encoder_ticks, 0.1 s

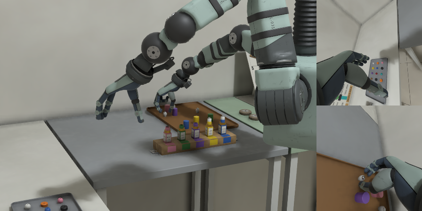R joints 107 36 -7 49 -28 -27 -32, 621 -473 832, -1 0 -100, 97 24 -1, 24, tips 12 21 104, 20 58 105, 6 58 105, -8 34 55. L joints 170 -13 -36 129 -34 -11 -11, 433 287 1053, 0 0 -100, -100 0 0, 81, tips 13 10 103, 18 -89 104, 3 -89 105, -11 -90 102. Torso joints 680. Base. Camera -109 1373 1444, 36 -89 -29, -92 -38 0
3261,2460,1967,2603,1728,1745,1682,24,12,21,104,20,58,105,6,58,105,-8,34,55,3983,1902,1640,3520,1659,1921,1920,81,13,10,103,18,-89,104,3,-89,105,-11,-90,102,680,0,0,2048

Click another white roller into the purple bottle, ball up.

3239,2462,1977,2589,1726,1749,1682,23,12,22,104,20,56,105,6,56,105,-8,34,55,3983,1903,1640,3521,1659,1921,1920,81,13,10,103,18,-89,104,3,-89,105,-11,-90,102,680,0,0,2048
